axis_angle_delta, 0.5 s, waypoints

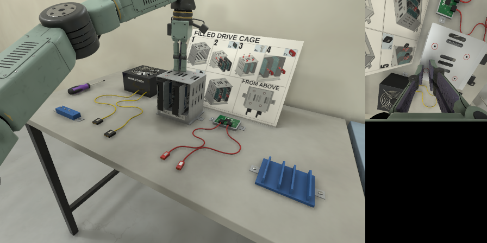R 872 -41 165, 0 0 -100, -98 -19 0, 12. Base. Camera 202 -330 368, 80 32 -51, 40 -92 4

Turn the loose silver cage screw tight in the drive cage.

position: 0.5 0.5 0.0; rotation: 0.00 0.00 1.00 66.6
